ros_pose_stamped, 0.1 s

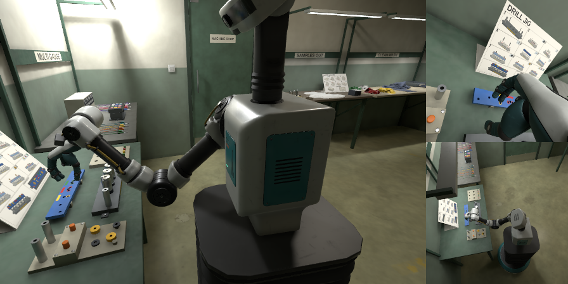R 563 -272 180, 0 0 -100, 97 -26 0, 43, tips 15 18 124, 23 76 125, 6 76 125, -10 40 66, -21 39 60. Base. Camera 198 423 555, -16 -91 -38, -98 18 0
pose: {position: {x: 0.5635, y: -0.2724, z: 0.1798}, orientation: {x: 0.793, y: 0.610, z: 0.001, w: 0.001}}
gripper: {position: 0.0434}
thumb: {thumb_x: 0.0146, thumb_y: 0.0175, thumb_z: 0.1244}
index: {index_x: 0.0234, index_y: 0.0756, index_z: 0.1253}
middle: {middle_x: 0.0058, middle_y: 0.0763, middle_z: 0.1254}
ring: {ring_x: -0.0098, ring_y: 0.0404, ring_z: 0.0657}
little: {little_x: -0.0214, little_y: 0.0388, little_z: 0.0599}
base: {forward: 0.0000, left: 0.0000, turn_left: 0.000}

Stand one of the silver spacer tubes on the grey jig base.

pose: {position: {x: 0.5725, y: -0.2513, z: 0.1692}, orientation: {x: 0.768, y: 0.640, z: 0.001, w: 0.001}}
gripper: {position: 0.0353}
thumb: {thumb_x: 0.0146, thumb_y: 0.0220, thumb_z: 0.1244}
index: {index_x: 0.0234, index_y: 0.0713, index_z: 0.1252}
middle: {middle_x: 0.0058, middle_y: 0.0720, middle_z: 0.1254}
little: {little_x: -0.0212, little_y: 0.0387, little_z: 0.0599}
